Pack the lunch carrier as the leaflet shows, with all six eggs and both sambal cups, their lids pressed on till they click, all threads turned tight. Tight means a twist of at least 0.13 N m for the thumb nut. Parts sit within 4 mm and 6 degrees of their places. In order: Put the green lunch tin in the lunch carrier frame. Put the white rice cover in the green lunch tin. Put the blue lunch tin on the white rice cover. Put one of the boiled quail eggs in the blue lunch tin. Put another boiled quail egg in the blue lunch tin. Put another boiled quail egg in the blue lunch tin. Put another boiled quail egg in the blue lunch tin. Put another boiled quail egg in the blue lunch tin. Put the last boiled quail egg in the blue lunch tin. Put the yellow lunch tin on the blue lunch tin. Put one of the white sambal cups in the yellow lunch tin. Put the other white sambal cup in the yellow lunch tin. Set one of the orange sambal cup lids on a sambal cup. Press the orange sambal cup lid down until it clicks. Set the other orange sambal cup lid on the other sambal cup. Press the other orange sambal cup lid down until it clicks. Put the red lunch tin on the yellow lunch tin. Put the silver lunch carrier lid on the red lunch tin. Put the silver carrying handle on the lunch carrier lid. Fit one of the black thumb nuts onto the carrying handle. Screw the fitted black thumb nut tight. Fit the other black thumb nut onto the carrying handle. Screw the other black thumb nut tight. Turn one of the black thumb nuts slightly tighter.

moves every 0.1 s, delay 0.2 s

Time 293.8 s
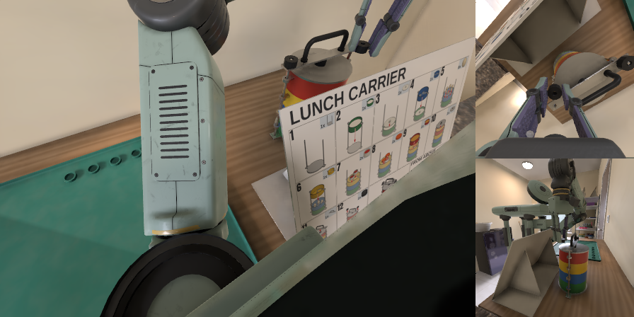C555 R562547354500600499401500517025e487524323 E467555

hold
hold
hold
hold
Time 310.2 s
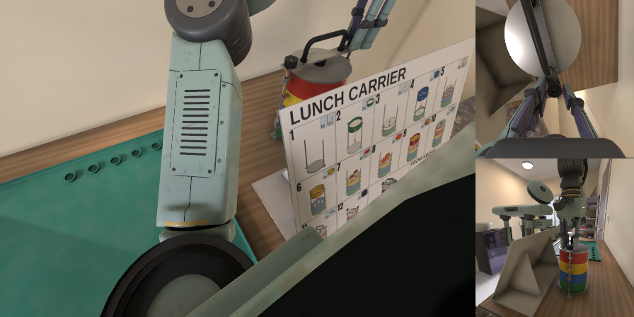C555 R563551366499600500470500595030e493529326 E467555

R499500500500444500500
R500500500500444500500
R501500500500451500490e500497498
R500500500500489500500
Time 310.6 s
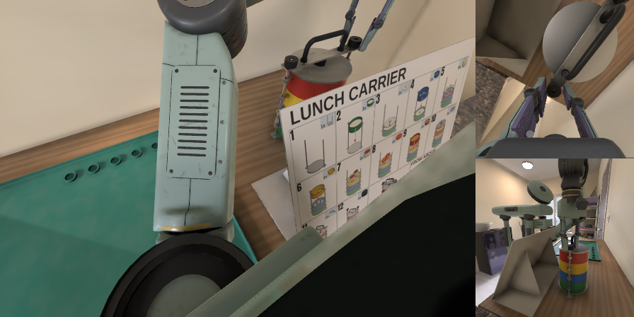C555 R563551366500600500409500542030e492526324 E467555

R500500500500531500500
R500500500500552500500
R499500500500556500500
R499500500500557500500
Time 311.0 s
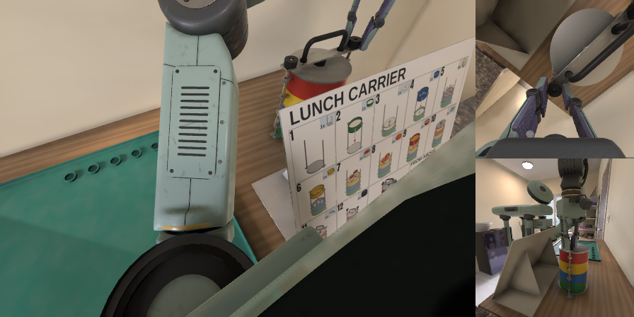C555 R563551366500600500410500543025e492526324 E467555

R499500500500556500500
R499500500500557500500
R499500500500553501500
R499500500500533501500e502501500
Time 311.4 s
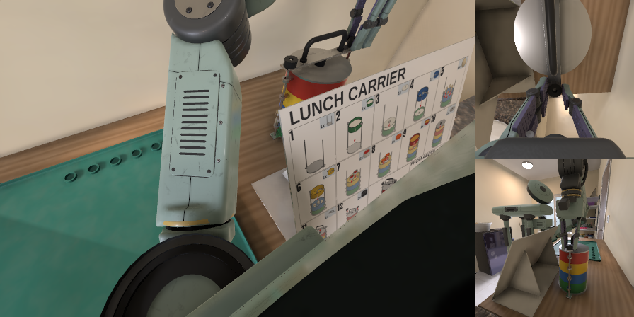C555 R564551366500600500470500595025e492530326 E467555

R499500500500513500500
R499500500500502500500
hold
R499500501500496500510
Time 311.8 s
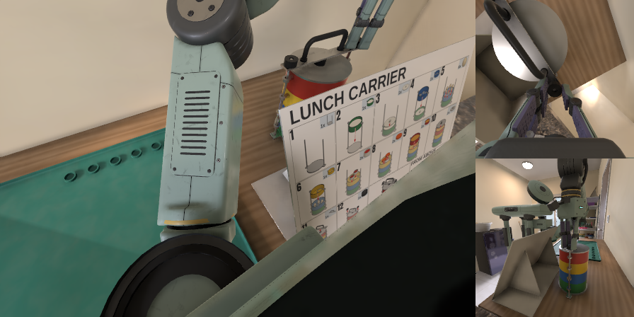C555 R564551366500600500510500599024e493531327 E467555

R499500500500477500506
R499500500500456500500
R500500500500446500500
R500500500500443500500
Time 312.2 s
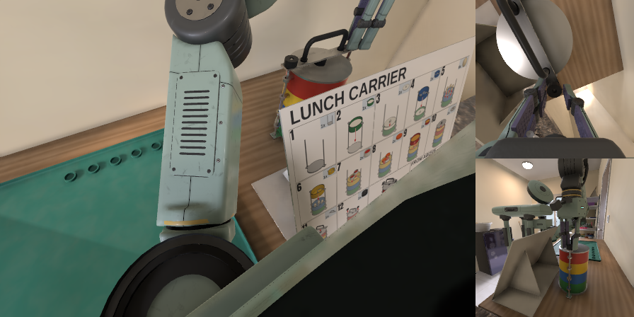C555 R563551366500600500489500599031e493530327 E467555

R500500500499444500500
R500500500499444500500
R500499500500444500500
R500500500500451500489e498495497
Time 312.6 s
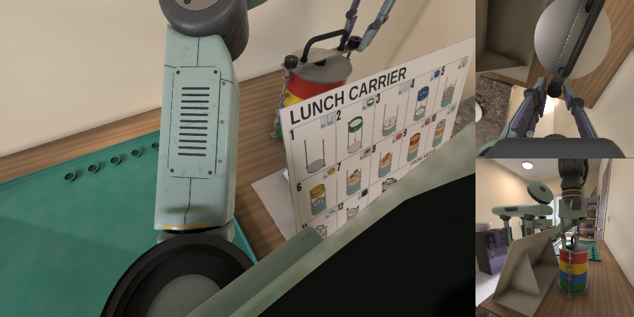C555 R563551366500600500420500560031e492527325 E467555

R500500500500490500500
R500501500500530500500
R500500500500552500500
R500500500500557500500
